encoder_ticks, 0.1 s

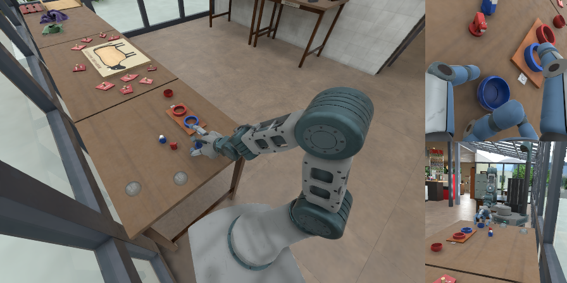R joints 87 -122 15 135 8 -16 99, 472 69 32, 66 31 -69, 43 -90 0, 76, tips 0 -48 158, 93 0 158, 0 47 157, 24 0 98. Torso joints 486. Base. Camera 12 143 651, 59 -16 -79, -26 -96 0
3035,654,2221,3579,2137,1870,3177,76,0,-48,158,93,0,158,0,47,157,24,0,98,486,0,0,2048

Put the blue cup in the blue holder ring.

3035,654,2220,3579,2137,1871,3177,72,0,-42,158,93,0,158,0,42,157,23,0,99,486,0,0,2048
